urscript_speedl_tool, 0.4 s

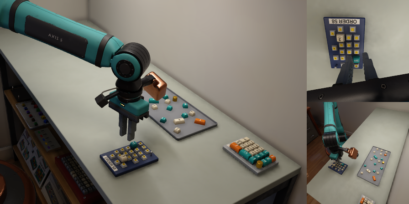R -27 588 809, 0 100 -1, -75 0 67, 21. Camera 658, 4 51 86, 100 -8 0

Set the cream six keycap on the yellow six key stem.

speedl(in_tool([-0.216, 0.127, -0.004, 0.00, 0.00, -1.10]), a=5)
rq_move(195)
